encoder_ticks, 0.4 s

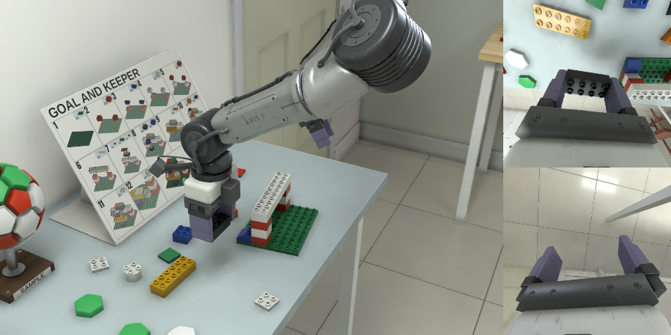R joints -48 1 3 86 25 -66 1, -100 -195 684, -37 36 -85, 37 90 22, 94. L joints 10 69 -56 108 50 -58 2, 298 418 866, 0 0 -100, -64 -77 -1, 63. Torso joints 522. Base. Camera 393 1302 1492, -16 -85 -50, -98 19 -1
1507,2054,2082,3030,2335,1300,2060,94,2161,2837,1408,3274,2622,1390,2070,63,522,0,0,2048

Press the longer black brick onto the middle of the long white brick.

1507,2054,2083,3030,2335,1301,2060,94,2087,2829,1368,3432,2458,1340,2319,53,523,0,0,2048
